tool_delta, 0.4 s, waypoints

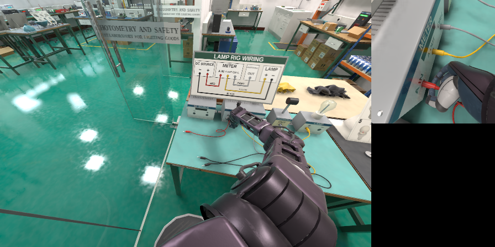R 287 601 581, -35 63 69, 77 61 -17, 4, tips 13 27 90, 15 50 92, 5 38 53, -9 36 47, -18 35 43. Base. Camera 1439, 0 74 68, 100 0 0

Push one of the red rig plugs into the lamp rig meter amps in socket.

R499499484500500500509t501494501i499508500m500500506r500498505l500499504 B500500500
